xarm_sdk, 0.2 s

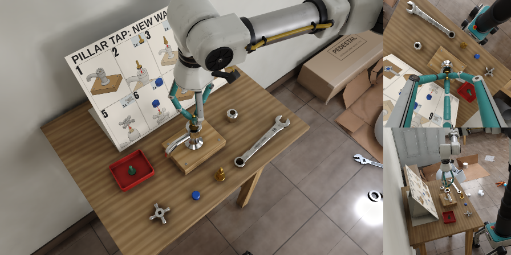R 523 -83 998, 0 0 -100, -17 99 0, 3, tips 0 -8 199, 7 4 199, -7 4 199. Base. Camera 177 175 1633, 43 -31 -85, -59 -81 0
arm.set_servo_cartesian([523.2, -82.7, 997.9, 179.9, -0.1, -170.1])
arm.set_gripper_position(17)
arm.move_thumb(0.0, -8.4, 198.8)
arm.move_index(7.0, 4.3, 198.8)
arm.move_middle(-6.7, 3.8, 199.2)
base.move(0.0, 0.0, 0.0)

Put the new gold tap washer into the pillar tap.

arm.set_servo_cartesian([523.6, -84.3, 993.6, 180.1, -0.2, -169.3])
arm.set_gripper_position(0)
arm.move_thumb(0.0, -1.1, 196.1)
arm.move_index(-2.3, -1.0, 194.8)
arm.move_middle(2.5, -2.0, 195.2)
base.move(-0.1, 0.0, 0.0)
